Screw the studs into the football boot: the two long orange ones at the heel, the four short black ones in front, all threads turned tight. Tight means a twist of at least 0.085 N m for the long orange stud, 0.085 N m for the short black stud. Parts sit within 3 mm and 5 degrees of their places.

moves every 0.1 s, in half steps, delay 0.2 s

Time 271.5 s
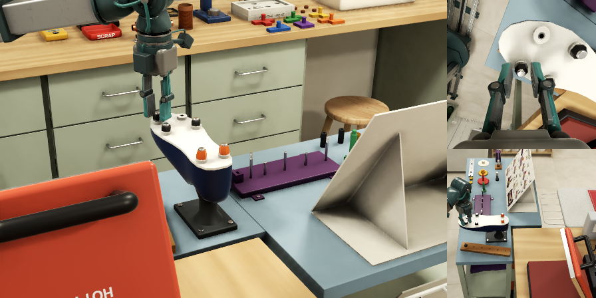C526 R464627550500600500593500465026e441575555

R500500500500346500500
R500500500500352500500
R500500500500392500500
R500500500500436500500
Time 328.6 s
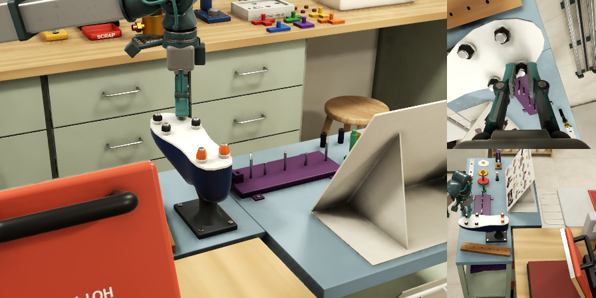C526 R476627556500600500495500600015e452575560

hold
R500500500500486500500
R500500500500460500500
R500500500500424500500
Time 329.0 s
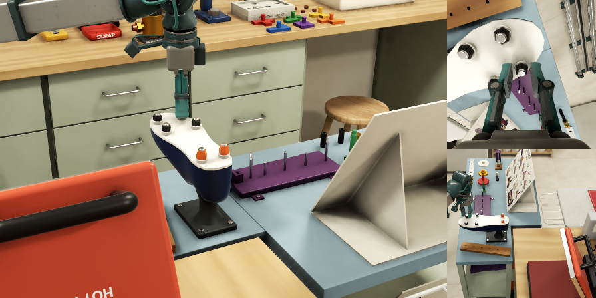C526 R476627556500600500495500600026e452575560

R500500500500390500500
R500500500500364500500
R500500500500352500500
R500500500500346500500
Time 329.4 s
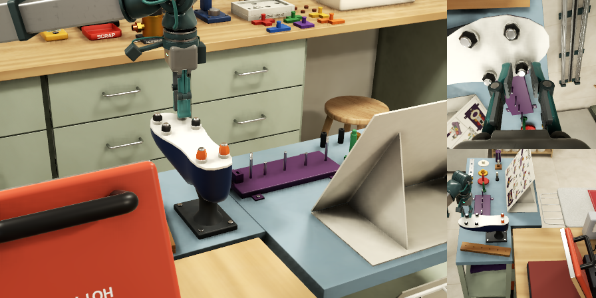C526 R476627556500600500456500590026e452575560

R500500500500346500500
R500500500500344500500
R500500500500344500500
R500500500500344500500
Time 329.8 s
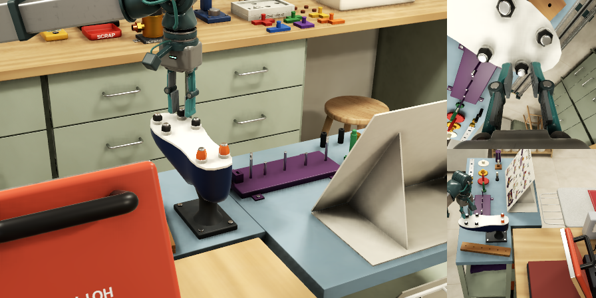C526 R476627556500600500405500530026e452575560

R500500500500344500500
R500500500500344500500
R500500500500344500500
R500500500500344500500
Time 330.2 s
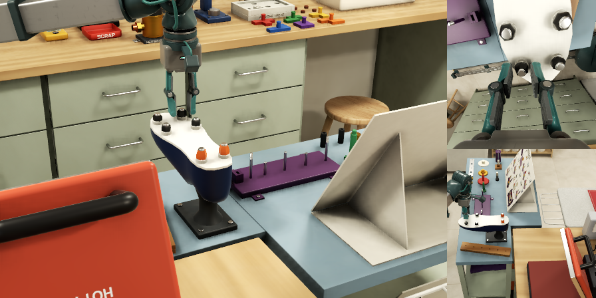C526 R476627556500600500414500450026e452575560

R500500500500344500500
R500500500500344500500
R500500500500344500500
R500500500500344500500
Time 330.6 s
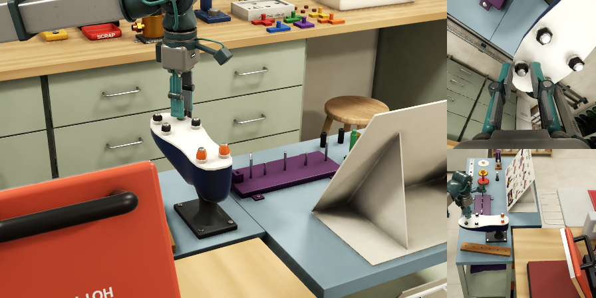C526 R476627556500600500479500402026e452575560

R500500500500344500500
R500500500500344500500
R500500500500346500500
R500500500500346500500
